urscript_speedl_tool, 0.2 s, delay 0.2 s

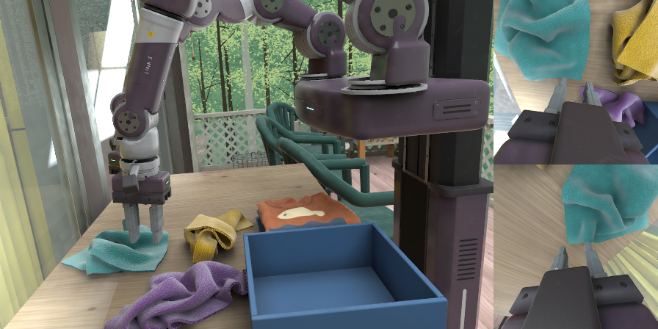R -288 297 853, -4 100 -7, -61 -8 -79, 35. L -216 302 666, -7 100 1, 99 7 -11, 35. Base. Camera 373, -2 26 97, 100 8 0

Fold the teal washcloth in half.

speedl(in_tool([-0.001, -0.007, 0.018, 0.00, 0.00, 0.06]), a=5) # right
rq_move(159) # right
speedl(in_tool([-0.001, 0.004, 0.021, 0.00, 0.00, 0.02]), a=5) # left
rq_move(161) # left
set_base([0.000, 0.000, 0.00])
